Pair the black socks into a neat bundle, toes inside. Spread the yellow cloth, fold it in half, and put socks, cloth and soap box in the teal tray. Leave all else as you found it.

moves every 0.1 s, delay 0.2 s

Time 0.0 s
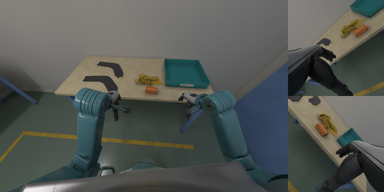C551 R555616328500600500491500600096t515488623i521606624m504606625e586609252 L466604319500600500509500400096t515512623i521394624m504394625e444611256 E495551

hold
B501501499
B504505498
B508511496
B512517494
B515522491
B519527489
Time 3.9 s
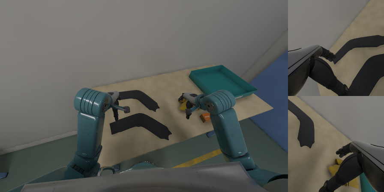C551 R555616328500600500491500600096t515488623i521606624m504606625e586609252 L466604319500600500509500400096t515512623i521394624m504394625e444611256 E495551

Lm500501500
Li498500500m500515500
Li496500500m500547485
Li495500500m501556465
Li496500500m502543453
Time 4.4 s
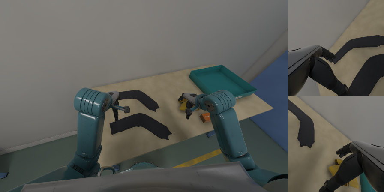C551 R555616328500600500491500600096t515488623i521606624m504606625e586609252 L466604319500600500509500400093t515512623i519394624m504413624e444611256 E495551

Lm502519463
hold
hold
hold
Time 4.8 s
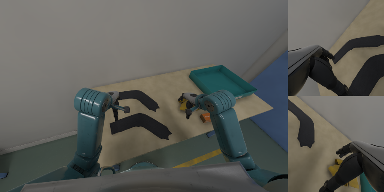C551 R555616328500600500491500600096t515488623i521606624m504606625e586609252 L466604319500600500509500400072t515512623i516395624m506456576e444611256 E495551

Rm500499500 Lm500500499
Ri498500500m500485500
Ri496500500m500453485
Ri495500500m501444465
Rm502457453
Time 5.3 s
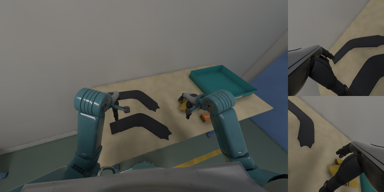C551 R555616328500600500491500600094t515488623i519606624m504588624e586609252 L466604319500600500509500400072t515512623i516395624m506456574e444611256 E495551

Ri498500500m502481463
hold
hold
Rm500499498
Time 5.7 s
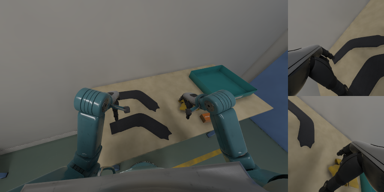C551 R555616328500600500491500600072t515488623i516605624m506544576e586609252 L466604319500600500509500400072t515512623i516395624m506456574e444611256 E495551

R497500502500499500500t500505501i499494501 L498500506500502500500t500495501i500510501e494499504
R491500507500498500500t500511501i499489501 L494500515501504501500t500489501i500516501e484496512
R486500510500496500500t500512501i500489501 L490500522502508502500t500488501i500516501e474494516
R485500511500494500500t500513500i500488500 L489500525503513503500t500487500i500513500e468492516
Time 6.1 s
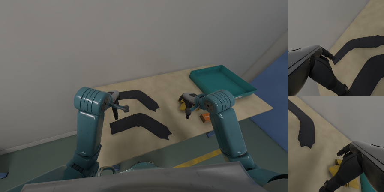C551 R553616329500600500490500599064t515493624i515599625m506543574e585609254 L464604322499600501506501400062t515507624i516404625m506456574e441610258 E495551

R485500510501493500500t500512500i500487500 L490500524503516503500t500488500i500513500e465490514
R485500510501493500500t500513500i500487500 L490500523504517504500t500487500i500513500e465489512
R486500510500492501500t500514500i500487500 L490500523504517504500t500487500i500507500e469489510
R486500510500492501500t500512500i500493500 L490500523504517503500t500489500i500505500e476490509
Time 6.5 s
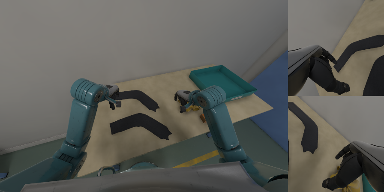C551 R546616334500600501480499598040t515508624i515583625m506543574e583609259 L460604333494600506484505401038t515492624i516421625m506456574e426606264 E495551

R486500510500493500500i500495500 L490500523504517503500t500498500i500503500
R485500510500493500500t500502500i500496500 L490500523504517504500t501489498i501515497m500500498
R485499511501492500500t500502500i500497500 L489500524504517504500t500499500i500501500m500501500
R486500510501492501500t500505499i500493499m500500499 L490500524503517504500t500499500i499500500m500500501
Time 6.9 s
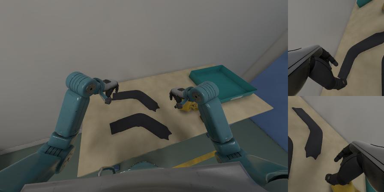C551 R540616338500600500469500595025t515519624i515575625m506543574e581608265 L455604343491599513460508409025t515483624i516428625m506456574e418601268 E495551

R486500510500492501500t500501500i500499500m500501500 L490500523503517503500t499501501i499494502m500500501
R486500510500492500500t500505499i500494499m500500499 L490500523504517503500
R486500510501492500500t500498501i500502501m500500501 L489501523504516504500
R486500510501493501500 L489501523504516504500
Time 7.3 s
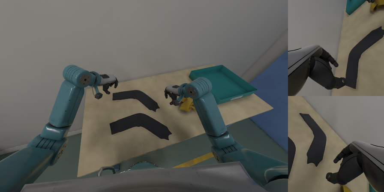C551 R534616342500600501458499591021t515522624i515571625m506543574e579606270 L451604353489597520437509422023t515480624i515427626m506457574e412596273 E495551

R486501510500493501500 L490502523504517504500
R485501510500492500500t500499500 L490503523504517503500
R485500511501492500500 L490505523504517503500
R486501510501493500500 L490507522504517504500
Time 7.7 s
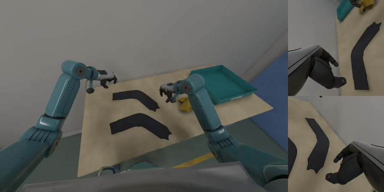C551 R528616347499600501448498585023t515520625i515573626m506543574e576605275 L446604364490596528420509441023t515480624i515427626m506457574e409590278 E495551

R486501510500493501500 L490509521504517504500
R486501510500492501500 L490512520504517504500
R486502510500492500500 L491514519504516504500
R486502510501493500500 L492517518504516504500
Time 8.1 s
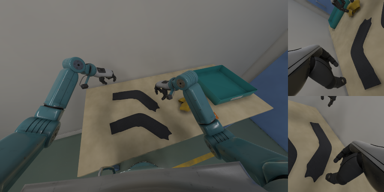C551 R522616351498600501439498579023t515520625i515573626m506543574e573603280 L442608373492593535407506463023t515480624i515427626m506457574e409584284 E495551

R486502510501494500500 L493519515503514504500
R487503509500496500500 L495519512502509503500
R491502507500498501500 L496515508501504501500
R496501503 L498507504
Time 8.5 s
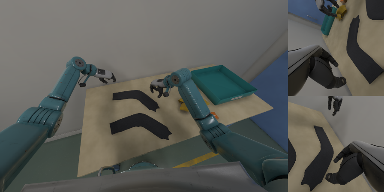C551 R516617355499600502432498573023t515520625i515573626m506543574e570600284 L439616380495592540402503482023t515480624i515427626m506457574e413578290 E495551

hold
R500500500 L500499500501500501500
hold
hold
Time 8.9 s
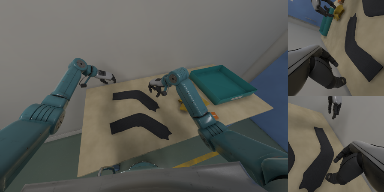C551 R514618356498600502431497573023t515520625i515573626m506543574e569600285 L439618381496591541401503483023t515480624i515427626m506457574e414578291 E495551

R500503500 L500503500
R500509500e504507502 L500510500499500500500e502510501
R500518500e508515504 L500519500e502522502
R500525501e509521505 L500526501e500529501
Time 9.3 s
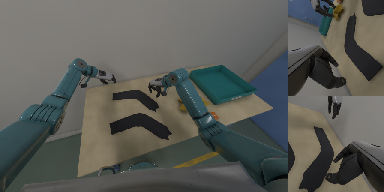C551 R514618356498600502432497573023t515520625i515573626m506543574e570600285 L439618381495591541401502483023t515480624i515427626m506457574e414578291 E495551

R500527501e508522504 L500527501e499530501
R500525500e507522504 L500525500e498529500
R501522499e507521505 L500521500e497528500
R500516500e507519507 L500515500e495527501
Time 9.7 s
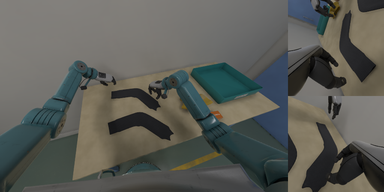C551 R515620353498600502432497573023t515520625i515573626m506543574e573600283 L439620378495592540401502483023t515480624i515427626m506457574e414581288 E495551

R500508500e506512507 L500507500e495519500
Re504503504
hold
hold
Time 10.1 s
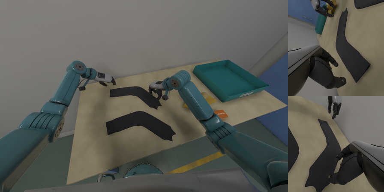C551 R515617350498600502431497573023t515520625i515573626m506543574e576599283 L439617375495591540401502483023t515480624i515427626m506457574e413582285 E495551

hold
R502513497 L505513497
R505524494500499499500 L509524494
R506530494 L510531494501500500500
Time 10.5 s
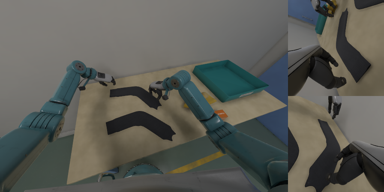C551 R515620350498600502432497573023t515520625i515573626m506543575e577600282 L440619375495591540401502483023t515480624i515427626m506457574e414583285 E495551

R504530495 L508530496
R502526497 L504526497
R501518499 L502519499
R500510500 L501510500
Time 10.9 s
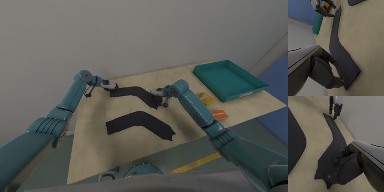C551 R517632348499600502431498572023t515520625i515573626m506543575e579603277 L443632373495591541401502483023t515480624i515427626m506457574e416588282 E495551

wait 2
Lt501500500
L499502500
R500504500i499501499 L499504500
R500506500 L500505500
Rt500501500 L500506500i500500499
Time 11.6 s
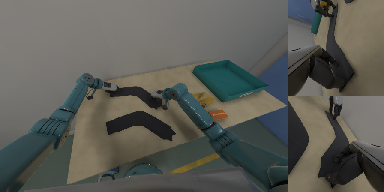C551 R517634348498600502431497572023t515520625i515573626m506543575e578603276 L443634373495591541401502483023t514479624i515427626m506457574e417588282 E495551

Lt502500500
hold
Rt500501500 Lt503500500
Rt501505499i501496500m500500499
R500504500t501509498i501492499m500500497 L500503500
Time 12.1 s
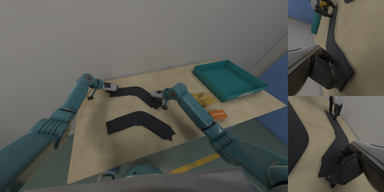C551 R517634348499600502431498572023t515520624i515574625m506543575e578603277 L443634373495591541401502483023t514480624i515427625m506457574e417588283 E495551

R500503500t501513498i502489499 L500502500t502496500i500503500
R499502501t501521495i502481495m500500497 L501502501t502486498i501513498m500500497
R499502501t502526491i503475491m500500497 L502502500t503475494i503523494
R499501502t502523492i503478491m500500497 L503502500t504470490i504528490m500500497
R498500502t502516494i503485494m500500497 L503501501t503476491i503522491m500500497
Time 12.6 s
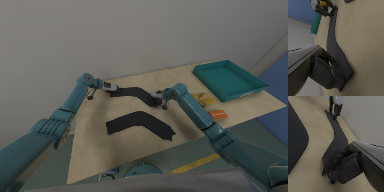C551 R517634348499600502431498572000t516536621i517559622m506543571e578603276 L444634373495591541401502483013t514473623i516433624m506457573e417588282 E495551

R497499502t502516494m500500497 L503500501t501490497i501509498m500500497
R498500502t502517493i503483493m500500497 L503500501t501497500i500502501m500500497
R498500502t501518492i501482492m500500497 L503501501t501497500m500500497
R498501502t501518492m500500497 L503501501t501495499i501504499m500500497
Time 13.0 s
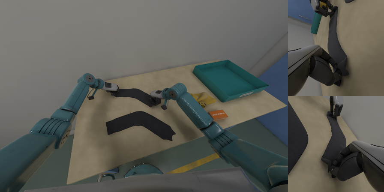C551 R516634349499600502431498572000t518541621i520555622m506543567e577603277 L445635373495591541401502483000t515461621i517445622m506456569e418588283 E495551

R498501502t501519491i499482491m500501498 L503501500t501492498i501506498m500500497
R498501502t504520491i503480490m500501498 L503501500t502489497i502509497m500500497
R498500502t505521491i504480491 L503501501t502486495i502512495
R498500503m500501499 L503501501t502483494i502516494m500499498
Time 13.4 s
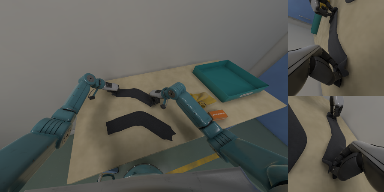C551 R515635350499600502431498572000t514541621i517554622m506544564e576603278 L446635373495591541401502483000t515461622i517445622m507456565e418588283 E495551

Rt504522490i504479490 L503501501t503480492i503519492
R498501502t504523489i504478489 L503501501t503477490i504522490m500499499
Rt505523489 Lt504476489i505523489
Lt504475489
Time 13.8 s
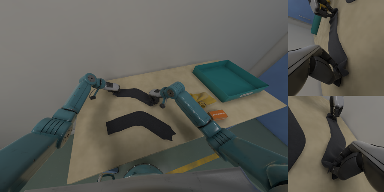C551 R515634351499600502431498572000t513542622i517553623m506545563e576602278 L447634374495591541401502484000t515460622i516445623m507455563e419588283 E495551

Rt505524489
Li505524488
Ri503478489 Lt504474488
R500500500 L500501500
R500494500 L499495500i505525487
R500488500t505525488i504477488 L499489500
R500485501 L499485501t504476489i505523489
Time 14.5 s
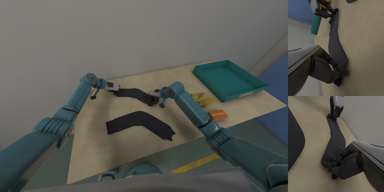C551 R514634351499600502431498572000t514541622i518553623m506545563e576602279 L448634374495591541401502484000t515460623i516446624m507455563e419588283 E495551

R500486500t505525488 L500486500t503483494i503516494m500499499
R500492500 L500491500t502489496i502510496
hold
Lt501488496i501511496
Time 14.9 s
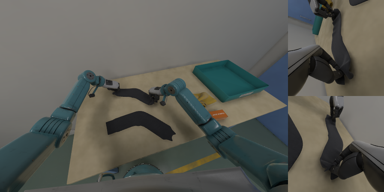C551 R514628351499600502431498572000t513542622i517552623m506545563e576601280 L447629374495591541401502483000t515461623i517446624m507455562e417587283 E495551

hold
Lm500501501
hold
hold
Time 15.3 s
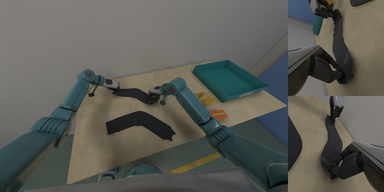C551 R514628351499600502431498572000t513542622i517552623m506545563e576601280 L447628374495591541401502483000t515461624i517446625m507455563e417587283 E495551

hold
hold
hold
hold
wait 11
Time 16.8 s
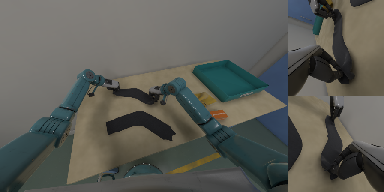C551 R514628351499600502431498572000t513542622i517552623m506545563e576601280 L447628374495591541401502483000t515461624i517446625m507455563e417587283 E495551

hold
hold
hold
hold
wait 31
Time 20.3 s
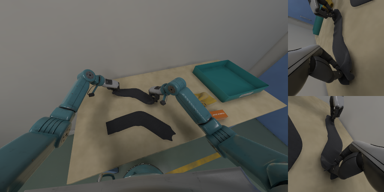C551 R514628351499600502431498572000t513542622i517552623m506545563e576601280 L447628374495591541401502483000t515461624i517446625m507455563e417587283 E495551

hold
hold
hold
hold
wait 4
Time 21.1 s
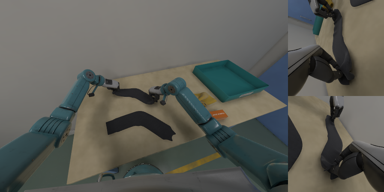C551 R514628351499600502431498572000t513542622i517552623m506545563e576601280 L447628374495591541401502483000t515461624i517446625m507455563e417587283 E495551

hold
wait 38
R502487497499498501500 L502487495497499499500
R504474494499497501500 L503472490494497498500
R506466492498497501500 L504462487493496498500t502486495i501513495
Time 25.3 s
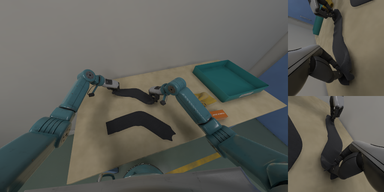C551 R514626350498600501430498571000t513542622i517552623m506545563e576601281 L448626373496592539402503483000t515461624i517446625m507455563e417587283 E495551

R507464490497496502500 L505460484492496498500t502483493i502516493
R509463487498496502500 L507462478491496497500t503480492i503519492
R512467483498496502500 L509468472491496497500t504477490i504521489
R516476476497496502500 L511478465491495497500t504474488i504524487
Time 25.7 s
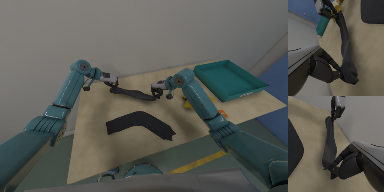C551 R518611346496600499426498568000t513542622i517552623m506545563e580597284 L450610365497596529403504476000t514461624i517446625m507455563e414585283 E495551

R520485471497496502500 L512488460491495497500t505471486i505526485
R520496467497496502500 L513497457491496497500
R517506466497495502500e519508474 L513503457491496497500
R512516466497495502500e516511470 L510510458491496498500
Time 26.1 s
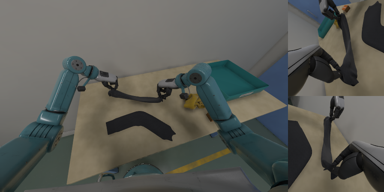C551 R525604334493600495423497563000t513542622i517552623m506545563e588597279 L455604348499599517405504469000t514460624i517446625m507455563e411590277 E495551

R507522468497496502500e513511468 L506517459491496498500
R503527470497497501500t506525488 L503525463492497497500
R499529472498497501500 L500530466493497498500
R497530473 L497533468e496517464
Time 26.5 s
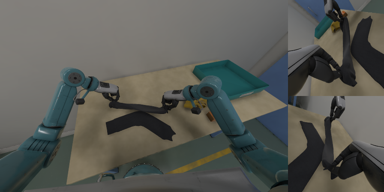C551 R529612320491599491419498558000t513542622i517552623m506545563e594601265 L458610331502600505407504463000t514460624i517446625m507455563e409598266 E495551

R497530473 L497534470t504474488i504524488
R497529473 L497532471t503480492i502518492m500500499
R497526476 L497529473t502487496i501511496
R498520481 L497523478i501512495
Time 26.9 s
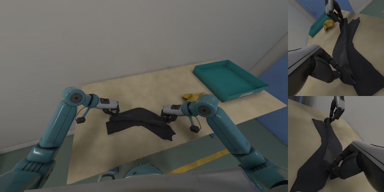C551 R527625308490599490418497557000t513542622i517552623m506545563e597604251 L457625317502600502408503461000t514460624i518446625m507455563e406604250 E495551

R498515485 L497517483i499512495
R500508491t505514494i503487494m500500502 L498509490t502495498i500505498m500500502
R502503496t503494500i500506500m500499507 L498504496t502510500i499491500m500501505
R503500498t502479502i498520502m500500507 L498501499t502520500i498481500m500501508
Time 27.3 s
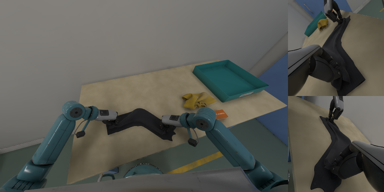C551 R527632302490599490418497557000t513542622i517552623m506545563e598604243 L456632310502600502408503462000t514460624i517446625m507455562e405606241 E495551

Rt502477502i496523502m500499508 L497500499t501522501i498479501
R502499499t501481501m500500506 L497499499t500514500i499486500
R502500499t500492500i499507500m500499504 L497500499m500500505
R502500498i500501500m500500502 L498500499t500501500i500499500
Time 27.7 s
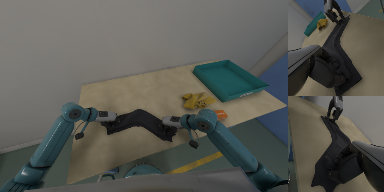C551 R528632301490599490418498557023t515521624i515574625m506544572e599604242 L455632309502600501408503462023t515480624i515426625m507456570e404605240 E495551

R502500498 L498499499
R503499498t500501500 L497499499i500501500
hold
R502500499 L498500499
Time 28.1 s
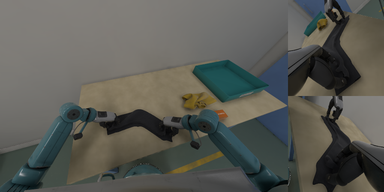C551 R529632300490599490418498557026t515519624i515575625m506544574e600603241 L454632309502600501408503462025t515481624i515425625m507456574e403605239 E495551

R503500499 L497500499
R503500498 L497500499
R502498498 L497498499
R502491498 L497491499
